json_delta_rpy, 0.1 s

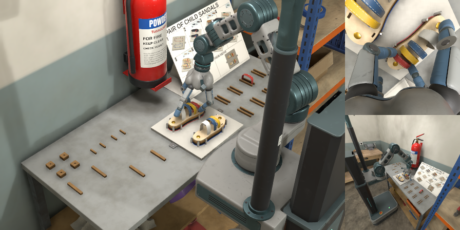R 454 -176 56, 3 16 -99, 100 -1 3, 43, tips 0 -30 155, 105 0 152, 0 32 157, -98 0 156. Base. Camera -504 1023 1263, 52 -58 -63, -74 -67 0

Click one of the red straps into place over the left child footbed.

{"arm": {"grip": 0.19, "thumb": {"thumb_x": 0.0, "thumb_y": -13.1, "thumb_z": 6.0}, "index": {"index_x": 1.5, "index_y": 0.0, "index_z": -1.0}, "middle": {"middle_x": 0.0, "middle_y": 20.0, "middle_z": 11.0}}}
